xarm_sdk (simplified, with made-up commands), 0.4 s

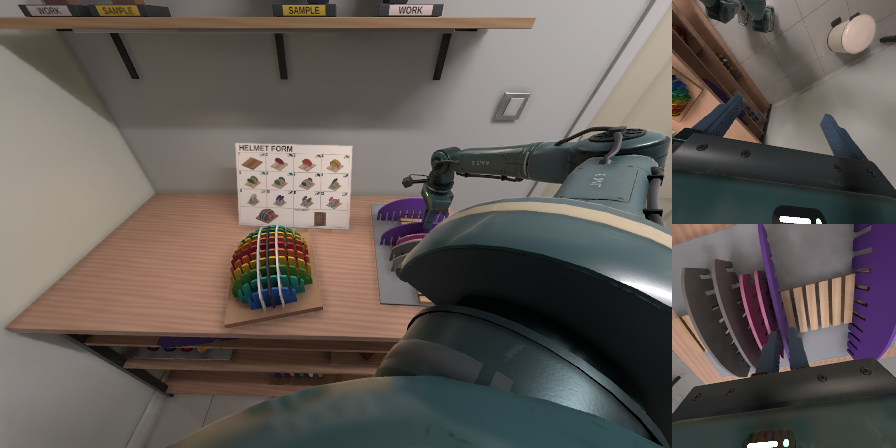R 282 -654 115, 0 0 -100, 67 -74 0, 13. L 271 330 458, 1 0 -100, 0 100 0, 110. Base. Head -45 41. Camera 89 -60 585, 54 -54 -65, -71 -71 0
right.set_servo_cartesian([282.4, -654.1, 115.1, 180.0, 0.2, 41.9])
right.set_gripper_position(102)
left.set_servo_cartesian([270.7, 330.3, 458.0, 179.9, 0.4, -180.0])
left.set_gripper_position(850)
base.move(0.0, 0.0, 0.0)
head.move(-44.9, 40.5)

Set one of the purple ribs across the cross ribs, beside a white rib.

right.set_servo_cartesian([282.4, -654.1, 114.5, 179.9, 0.2, 41.9])
right.set_gripper_position(1)
